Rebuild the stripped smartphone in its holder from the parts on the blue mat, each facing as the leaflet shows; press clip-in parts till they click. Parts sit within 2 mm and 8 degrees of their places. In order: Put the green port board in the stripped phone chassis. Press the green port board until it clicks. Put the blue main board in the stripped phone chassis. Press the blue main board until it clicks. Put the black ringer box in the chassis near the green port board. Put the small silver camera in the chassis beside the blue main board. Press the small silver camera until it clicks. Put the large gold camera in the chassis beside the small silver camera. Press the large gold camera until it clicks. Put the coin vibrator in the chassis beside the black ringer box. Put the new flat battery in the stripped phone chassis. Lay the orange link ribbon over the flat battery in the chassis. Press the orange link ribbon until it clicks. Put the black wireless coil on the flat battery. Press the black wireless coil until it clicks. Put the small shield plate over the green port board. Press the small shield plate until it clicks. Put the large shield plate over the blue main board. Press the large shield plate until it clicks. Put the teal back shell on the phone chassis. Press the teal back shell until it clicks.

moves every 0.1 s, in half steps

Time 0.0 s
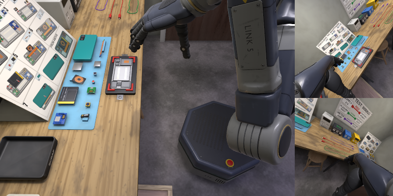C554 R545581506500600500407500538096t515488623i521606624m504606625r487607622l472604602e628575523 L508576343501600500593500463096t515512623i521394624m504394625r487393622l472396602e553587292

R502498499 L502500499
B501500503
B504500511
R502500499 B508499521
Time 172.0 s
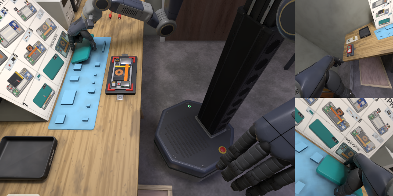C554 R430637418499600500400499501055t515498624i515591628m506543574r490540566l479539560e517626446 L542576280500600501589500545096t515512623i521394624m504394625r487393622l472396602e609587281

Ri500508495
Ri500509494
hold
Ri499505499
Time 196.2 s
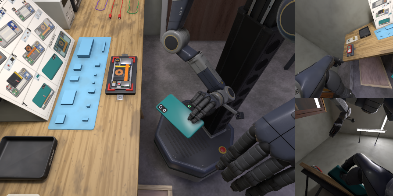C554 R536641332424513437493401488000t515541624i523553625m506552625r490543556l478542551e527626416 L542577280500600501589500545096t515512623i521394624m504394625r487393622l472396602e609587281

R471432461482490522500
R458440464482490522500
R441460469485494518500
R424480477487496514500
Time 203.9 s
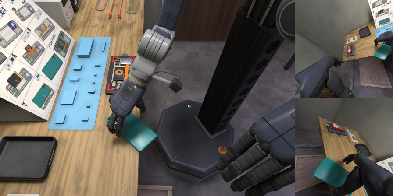C554 R486632325500600500429500430092t515493624i524600625m507601626r490540566l479539559e513621410 L542577280500600501589500545096t515512623i521394624m504394625r487393622l472396602e609587281

R502502503
hold
hold
R501504502
R501508502
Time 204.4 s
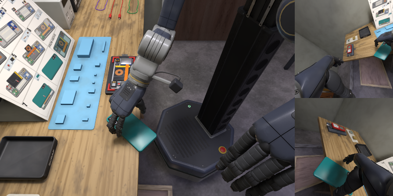C554 R486632325500600500429500430092t515493624i524600625m507601626r490540566l479539559e513621411 L542577280500600501589499545096t515512623i521394624m504394625r487393622l472396602e609587281

R501516502500498500500
R498522501498498501500
R498524501498498501500
R500522500498498501500
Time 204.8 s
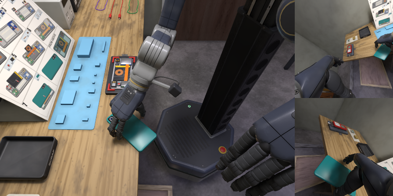C554 R486636325500600500430499429092t515493624i524600625m507601626r490540566l479539559e514622413 L542577280500600501589500545096t515512623i521394624m504394625r487393622l472396602e609587281

R501516502
R501510502
R501504502
hold
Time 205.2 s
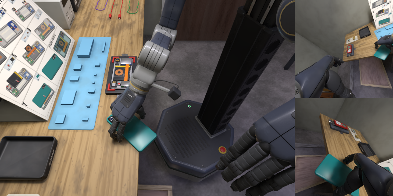C554 R485640325499600499430499429092t515493624i524600625m506601626r490540566l479539559e515623414 L542577280500600501589500545096t515512623i521394624m504394625r487393622l472396602e609587281

hold
Rt500509500i500491500m500492500
Rt500512500i500487500m500489500
Rt500511500m500488500
Rt500499500i500499500m500495500
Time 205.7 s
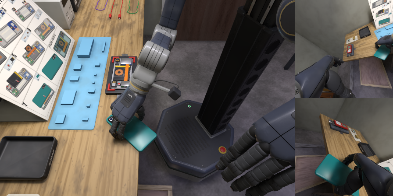C554 R486640325499600499430499429075t515501624i524591625m506592625r490540566l479539559e515623414 L542577280500600501589499545096t515512623i521394624m504394625r487393622l472396602e609587281

Rt500502500i500498500m499500500
Rt500508501i500496501m500499500r500500499l500500499
Rt500514501i499494501m500497500r500500497l500500498
Rt501515500i499493500m500495499l501500497
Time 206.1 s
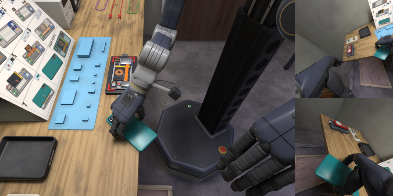C554 R486640325499600499430499428074t515502625i524591626m506592625r490540565l479539559e515623414 L542577280500600501589500545096t515512623i521394624m504394625r487393622l472396602e609587281

Ri499492500m500494500r500500497
Rr500500497l501501497
Rt501512500r500500497
Rr500500497l500500498
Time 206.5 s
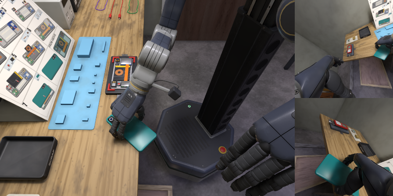C554 R486640325499600499430499429074t515503624i524591625m506592625r490540561l479540555e515623414 L542577280500600501589500545096t515512623i521394624m504394625r487393622l472396602e609587281

Rr500500497l500500498
R499494503
R498484504
R489470509500506500500t500513500r500501498l500501498
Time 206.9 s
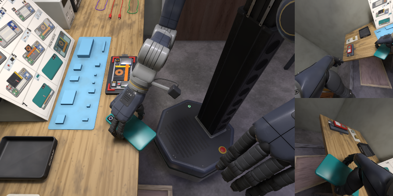C554 R485637325499600499430499429074t515503624i524591625m506591625r491540558l479540553e515623414 L542577280500600501589499545096t515512623i521394624m504394625r487393622l472396602e609587281

R478460522500518500500
R470462540500528500500
R469470559500536500500r499501499l500501499
R474480575500538500500
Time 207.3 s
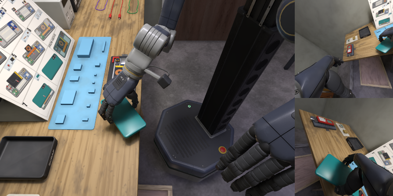C554 R478630335499600499415499447074t515503624i524591625m506591625r490541557l478541551e514622413 L542577280500600501589499545096t515512623i521394624m504394625r487393622l472396602e609587281

R481488583500538500500
R489494585500536500500r500502499
R493498585501532502500
R493500585503530501500
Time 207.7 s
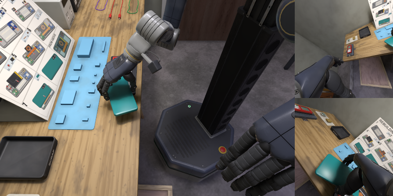C554 R476629353498600499404498471074t515503624i524591625m506591625r490543556l478542551e519626420 L542577280500600501589500545096t515512623i521394624m504394625r487393622l472396602e609587281

R496500585502530499500
R496500585500530500500
R496502585500530500500
R498504580502526499500
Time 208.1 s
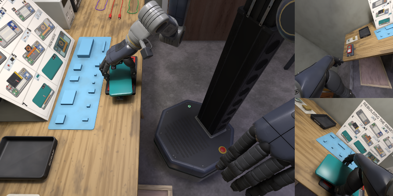C554 R475629372499600499400499493074t515503624i524591625m506591625r490543556l478542551e525628429 L542577280500600501589499545096t515512623i521394624m504394625r487393622l472396602e609587281

R498508573502522499500
R499512558501514502500
R500512539501506502500
R499508522
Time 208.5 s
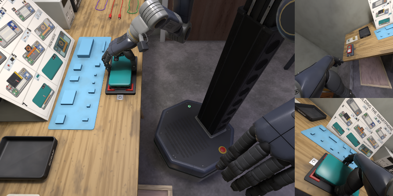C554 R474631382498600500400498502074t515503624i524591625m506591625r490543556l478542551e532629436 L542577280500600501589500545096t515512623i521394624m504394625r487393622l472396602e609587281

R501506509
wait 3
R501500502
hold
hold
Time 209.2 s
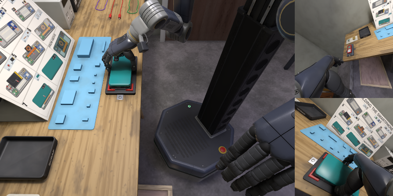C554 R474632383498600500400498502074t515503624i524591625m506591625r490543556l478542551e533629437 L542577280500600501589500545096t515512623i521394624m504394625r487393622l472396602e609587281

R501502502
R501506502
R504510502
R504512502499498498500
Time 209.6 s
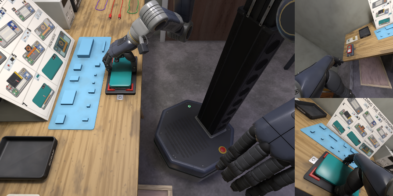C554 R474634383498600500400498502074t515503624i524591625m506591625r490543556l478542551e534629437 L542577280500600501589499545096t515512623i521394624m504394625r487393622l472396602e609587281

R501510502
R501508502
hold
R501500502
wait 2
Rt500506501i500496501m500497500
Rt501500500i500500501m500499500
Rt500499500i500501500m500502500
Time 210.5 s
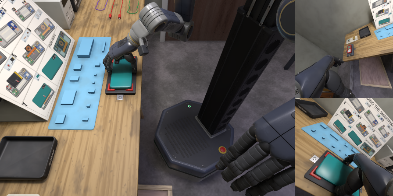C554 R474636383499600500400499501075t514502624i524592626m506592626r490543556l478542551e535629438 L542577280500600501589500545096t515512623i521394624m504394625r487393622l472396602e609587281

Rt500498500i500503500m500503500
Rt500497500i500504499m500504500
Rt500492500i500508500m500507500r500499502l500499501
Rr500497503l500498505
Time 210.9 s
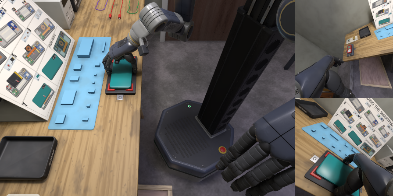C554 R475636383499600500400499501089t514495624i524599625m506598626r490542557l478541551e535629438 L542577280500600501589500545096t515512623i521394624m504394625r487393622l472396602e609587281

Rr500498506l500499504
Rt501499500r500499504l501498504
Rl501499504
Ri500499500r500500502l501499504
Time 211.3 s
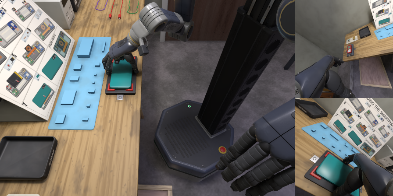C554 R475636383499600500400499501093t515493624i524601626m506600626r490540562l479539557e535629438 L542577280500600501589500545096t515512623i521394624m504394625r487393622l472396602e609587281

Rr500500502l500501503
Rr500500502l500500502
Rr500500502l500500501
Rr500500502
R501494502r500500502
R501484502
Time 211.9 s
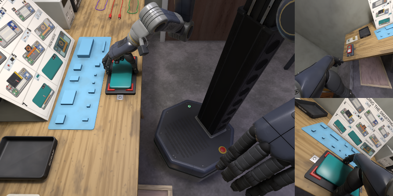C554 R474635383499600500400499501092t515493624i524600626m506600626r490540565l478539560e535629438 L542577280500600501589500545096t515512623i521394624m504394625r487393622l472396602e609587281

R511476503
R530474504500500496500
R546478504501500490500
R555488503501500490500
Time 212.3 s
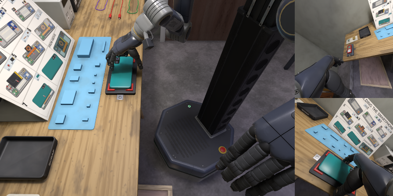C554 R480630383502600500400502501092t515493624i524600626m506600626r490540566l478539560e532629436 L542577280500600501589499545096t515512623i521394624m504394625r487393622l472396602e609587281

R548500503499500491500
R530510504
R514514504501500497500
R505512501
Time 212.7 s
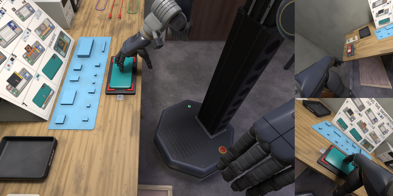C554 R488631383506600500400506501092t515493624i524600626m506600626r490540566l478539560e534629438 L542577280500600501589500545096t515512623i521394624m504394625r487393622l472396602e609587281

R501512502
R501516502
R502522503
R502526503
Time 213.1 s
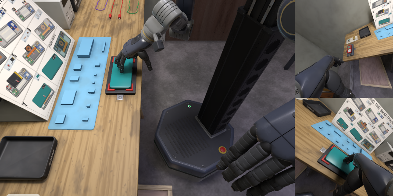C554 R488633383505600500400505502092t515493624i524600626m506600624r490540566l478539560e536628440 L542576280500600501589500545096t515512623i521394624m504394625r487393622l472396602e609587281

R502526503
R502524503
hold
Rm501502503
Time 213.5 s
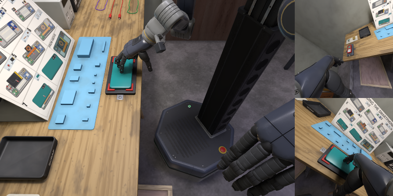C554 R488634383502600500400502501092t515493624i524600625m506600623r490540566l478539560e537628441 L542577280500600501589500545096t515512623i521394624m504394625r487393622l472396602e609587281

Ri500501500
R500512504t500495499i500506499m501509503
R500496504i500508498m501510503
R498482504i500505499m500511502
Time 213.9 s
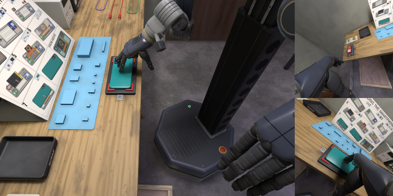C554 R488633383503600501400503501096t515489623i524606624m507604627r490540566l478539560e536629440 L542577280500600501589500545096t515512623i521394624m504394625r487393622l472396602e609587281

R496472505i500501500m500508500
R499468505m500499499
R499474505i500499501m500496499e496500477
R500482507498500501500e511500480
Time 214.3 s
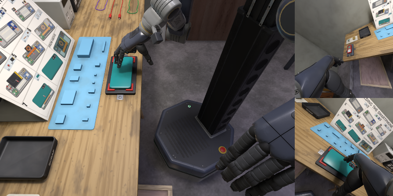C554 R487627384506600500400506501096t515488623i524606624m507607626r490540566l478539560e532629435 L542576280500600501589500545096t515512623i521394624m504394625r487393622l472396602e609587281

R501486506e517500481
R498484508e516498479
R498484508e518496478
R501488509e522498478
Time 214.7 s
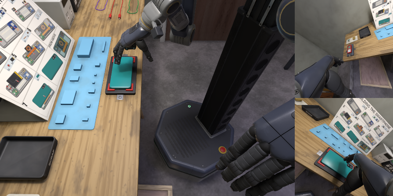C554 R487623385506600500400506501096t515488623i524606624m507607626r490540566l478539560e536628430 L542576280500600501589499545096t515512623i521394624m504394625r487393622l472396602e609587281

R501490509e520498479
R501488509e514498480
R499486510e511496480
R498486508e511496480
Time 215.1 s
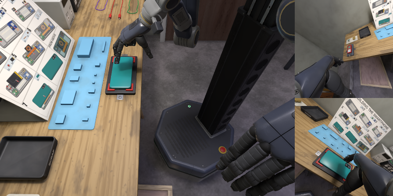C554 R487621386506600500400506501096t515488623i524606624m507607626r490540566l478539560e540628426 L542576280500600501589500545096t515512623i521394624m504394625r487393622l472396602e609587281

R498486508e511494480
R500486507e512496477
R497474518501500502500e517492465
R486444547500500504500e522478425
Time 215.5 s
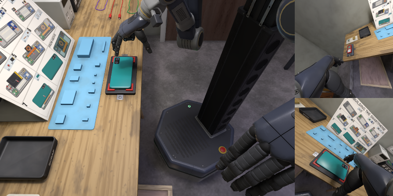C554 R486617388505600500400505501096t515488623i524606624m507607626r490540566l478539560e543626420 L542577280500600501589499545096t515512623i521394624m504394625r487393622l472396602e609587281

R479426572500500507500e518462391
R477434580501500506500e509450379
R478450575501500506500e497442391
R486470552e492454426
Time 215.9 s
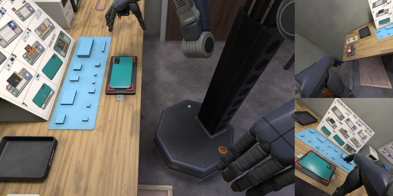C554 R481602405501600499400501501096t515488623i524606624m507607626r490540566l478539560e545616395 L542577280500600501589500545096t515512623i521394624m504394625r487393622l472396602e609587281

R493488525e495480468
Re499496494
hold
hold
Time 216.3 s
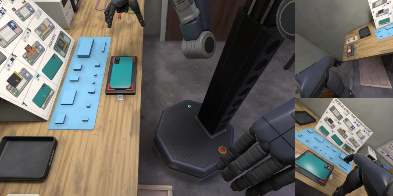C554 R480601406500600500400500501096t515488623i524606624m507607626r490540566l478539560e544613391 L542577280500600501589500545096t515512623i521394624m504394625r487393622l472396602e609587281

hold
hold
R502500503
hold
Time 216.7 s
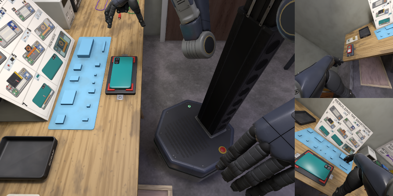C554 R480601406500600500400500501096t515488623i524606624m507607626r490540566l478539560e544613391 L542577280500600501589499545096t515512623i521394624m504394625r487393622l472396602e609587281

hold
hold
hold
hold
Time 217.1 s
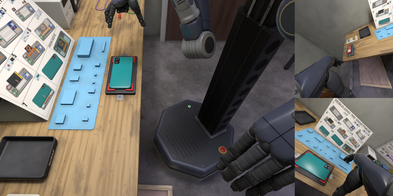C554 R480601406500600500400500501096t515488623i524606624m507607626r490540566l478539560e544613391 L542577280500600501589500545096t515512623i521394624m504394625r487393622l472396602e609587281

done
